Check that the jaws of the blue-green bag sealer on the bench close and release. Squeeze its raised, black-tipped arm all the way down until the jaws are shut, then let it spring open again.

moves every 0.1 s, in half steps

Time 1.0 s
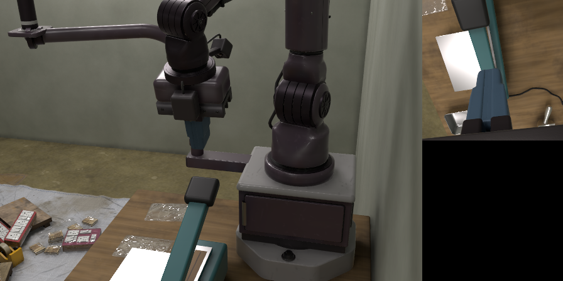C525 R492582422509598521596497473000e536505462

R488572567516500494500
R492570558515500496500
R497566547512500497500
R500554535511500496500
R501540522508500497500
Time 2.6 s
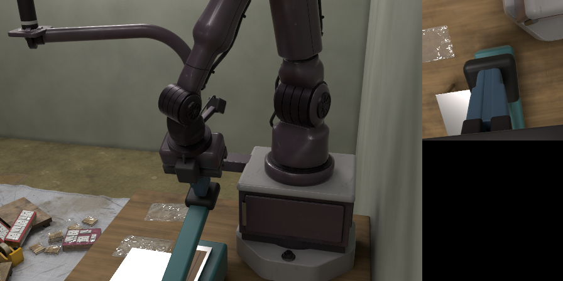C525 R492613439513593535596497472000e524507448

R504568519
R505572518
R502562514
R502548510501500498500
R501534507
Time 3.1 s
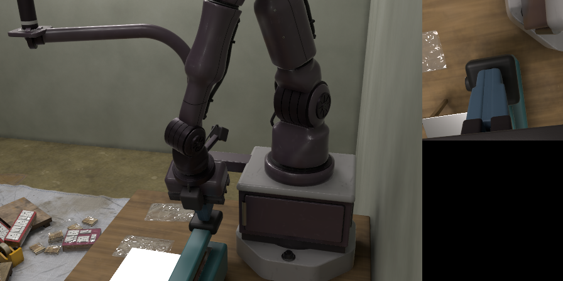C525 R492626442513593534596496472000e514512438

R502526505
R502520505
R500516504
R500514504
R500514504
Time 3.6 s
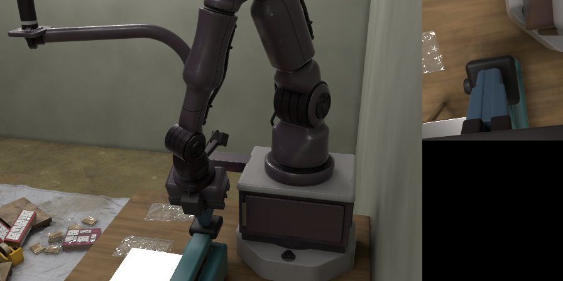C525 R492628443514593534596496472000e512513436

R500514504
R500514504
R500514504
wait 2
R501496503
R500476500
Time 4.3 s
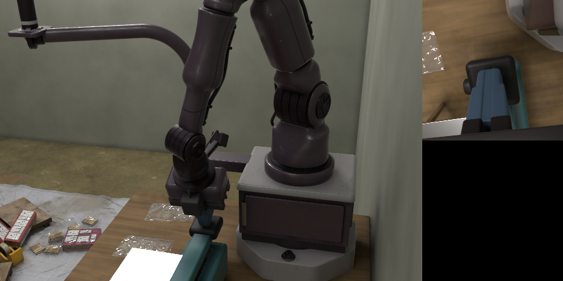C525 R492628442513593534596496472000e513513436

R499456497
R497446492
R497440488
R495438482
R494438480
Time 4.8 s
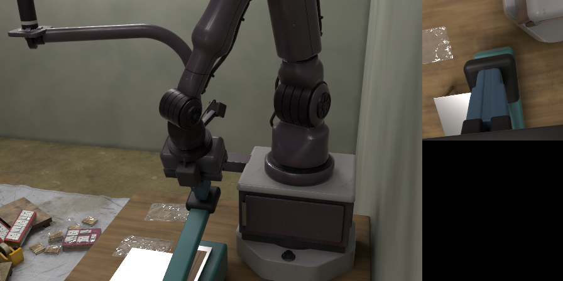C525 R491611439514593535596496472000e524507448

R494436480
R494432480
R493426477500500500540
R495432478500500500540
R496440481500500500540
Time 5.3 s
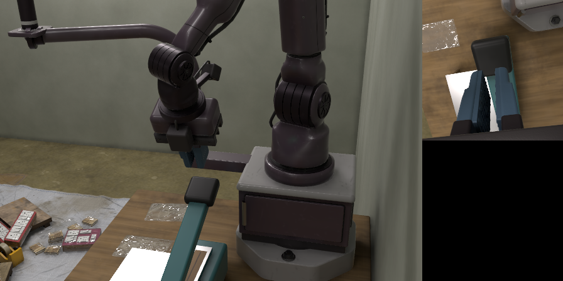C525 R490593433514593535596496472021e531505456

R496452485500500500540
R497464488500500500540
R499480493500500500534
hold
hold
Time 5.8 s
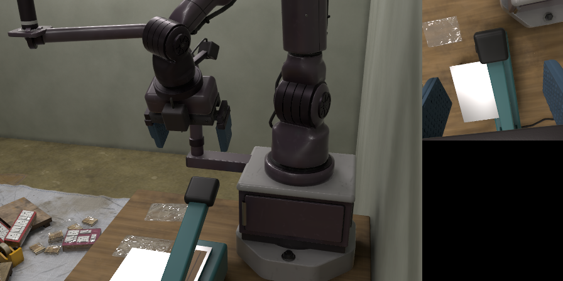C525 R489585431513593535596497472094e533505458

R500500500
hold
hold
hold
hold
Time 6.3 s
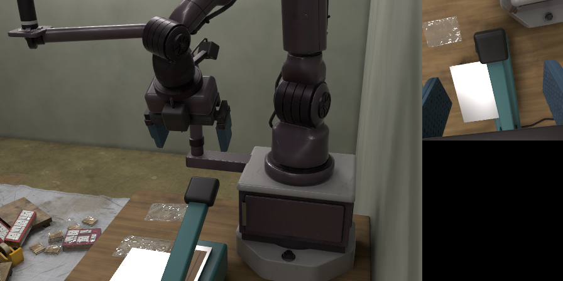C525 R489585431513593535596496472094e533505458

hold
hold
hold
hold
hold
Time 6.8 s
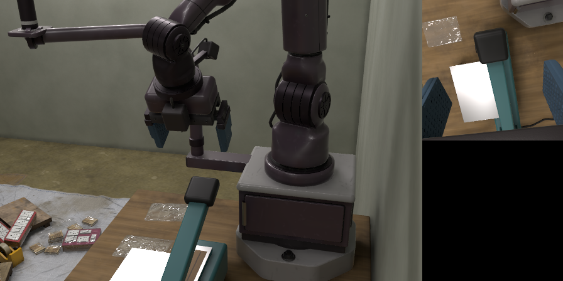C525 R489585431513593535596496472094e533505458

done
